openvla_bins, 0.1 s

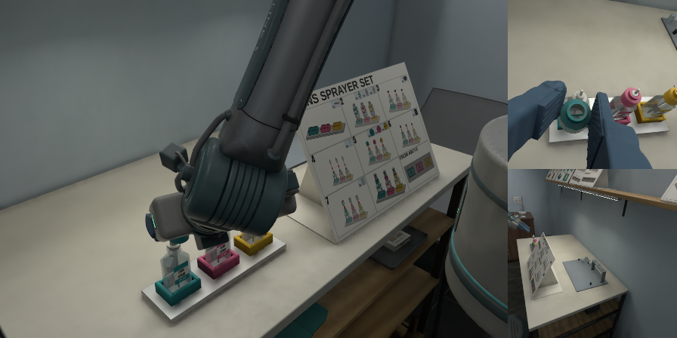R -98 76 603, -32 24 91, 90 -21 38, 27. Base. Camera 532, -1 -88 -48

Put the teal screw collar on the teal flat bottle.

124 126 136 128 128 128 53 128 128 128
